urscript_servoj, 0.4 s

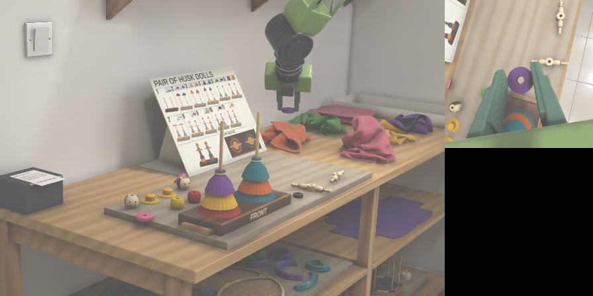R joints 0 53 91 -66 37 119, 1016 -128 1044, 28 -55 -79, -90 -45 -1, 30. Torso joints 816. Camera 95 1469 1389, 56 -80 -24, -81 -58 3
servoj([-0.0055, 0.9211, 1.5851, -1.1578, 0.6496, 2.0804])
rq_move(182)
set_torso([0.816])

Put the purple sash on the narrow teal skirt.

servoj([-0.1029, 0.8937, 1.5620, -1.0617, 0.6991, 2.0263])
rq_move(195)
